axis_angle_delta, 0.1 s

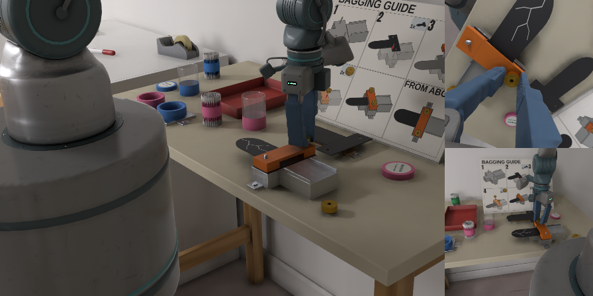R 488 -85 63, 1 -1 -100, 96 28 0, 26. Camera -360 -749 514, 63 67 -40, 71 -70 -6

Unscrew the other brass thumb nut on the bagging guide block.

position: -0.4 0.6 0.0; rotation: 0.00 0.02 1.00 28.5; gripper: 1.5
